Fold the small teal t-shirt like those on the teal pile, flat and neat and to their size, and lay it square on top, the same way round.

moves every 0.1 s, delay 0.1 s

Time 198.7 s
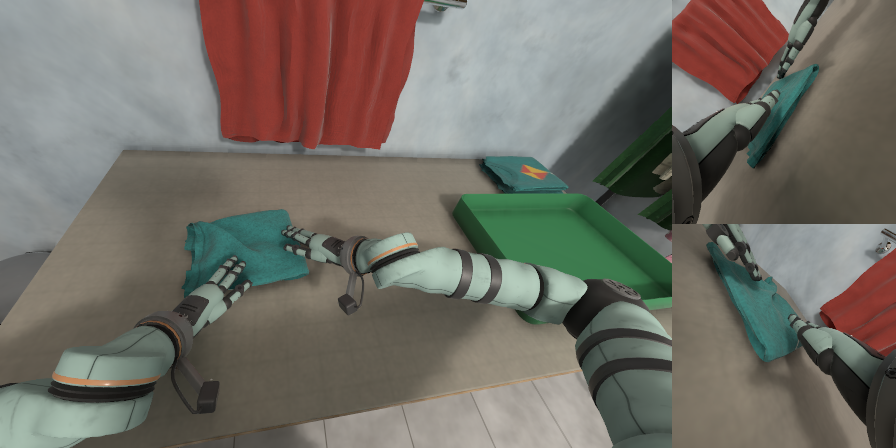C545 R504609328479596519429472565023t546587563i523621581m504626590e603573291 L468609300505596528484528405025t547413562i522379581m503371586e395584235 E479524

Le490463514
Le495475509
hold
hold
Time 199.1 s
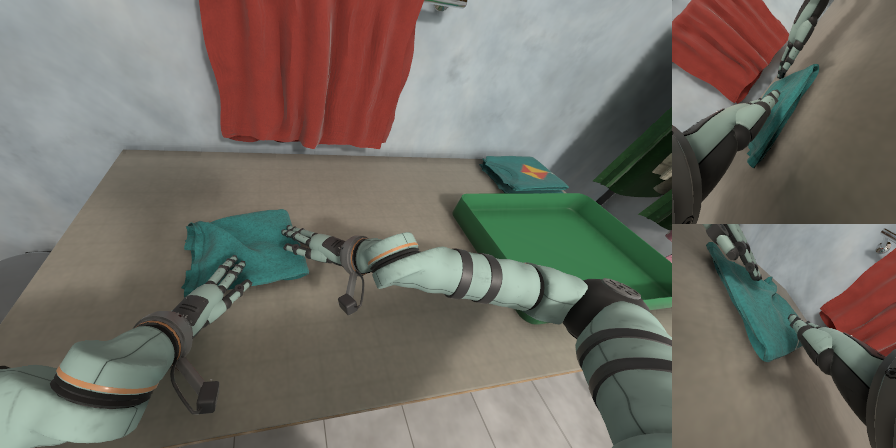C545 R504609329479596519429472565023t546587563i523621581m504626590e603573291 L468609300505596528484528405025t547413562i522379581m503371586e392574239 E479524

hold
R500498499
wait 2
R500501499 L500501499
R500507499 L500507499
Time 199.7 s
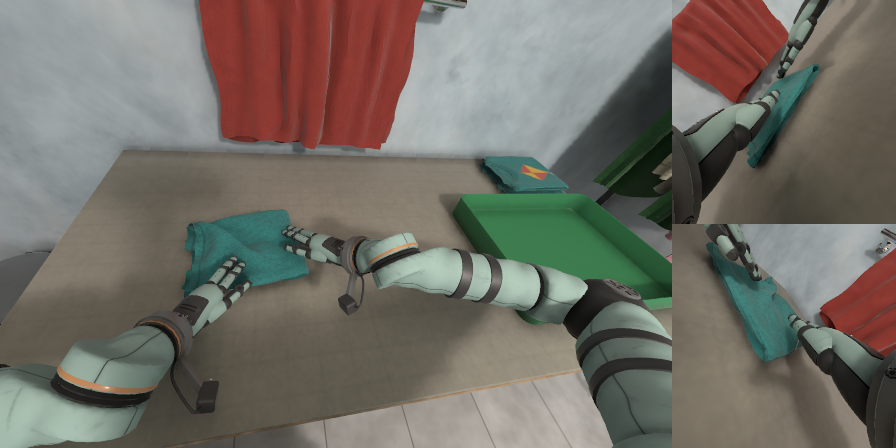C545 R504609329479596519429472565023t546587563i523621581m504626590e603573290 L468609300505596528484528405025t547413562i522379581m503371586e392574239 E479524

R501512498 L500512498
R501513498 L500513498
R500513498 L500509499
R501513498 L500508499
